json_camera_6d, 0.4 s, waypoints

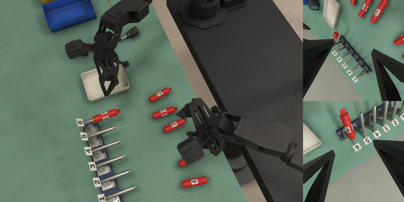R -143 -44 862, -20 79 58, 28 62 -74, 66. L 88 64 788, -51 1 86, 48 83 28, 64. Camera 976, -4 -41 -91
{"right": {"position": [-0.143, -0.044, 0.862], "rotation": [0.940, -0.013, 0.341, 0.276, 0.616, -0.738], "gripper": 0.066}, "left": {"position": [0.088, 0.064, 0.788], "rotation": [0.711, -0.556, 0.431, 0.481, 0.831, 0.278], "gripper": 0.064}}

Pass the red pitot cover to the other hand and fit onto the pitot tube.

{"done": true}
